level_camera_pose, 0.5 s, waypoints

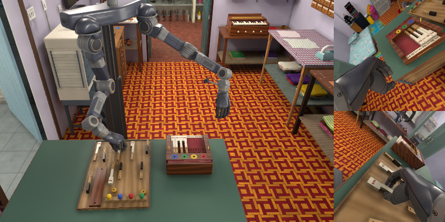R -274 1040 1140, 7 100 0, 100 -7 4, 20, tips 15 30 125, 24 65 125, 6 64 125, -10 41 66, -22 39 60. L 292 899 1283, -7 99 12, 3 -12 99, 20, tips 15 -29 124, 21 -64 125, 4 -64 126, -12 -65 122, -28 -67 109. Base. Camera 1890, 0 56 83, 100 0 0
R431760535507600500600493504020t500500500i500500500m500500500r500500500l500500500 L573725571493599512503488599020t500500500i500500500m500500500r500500500l500500500 B500500500

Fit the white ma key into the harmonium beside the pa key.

R432760535507600500600493504006t500509499i500493500m500493500r500500499 Lt500499500m500499499
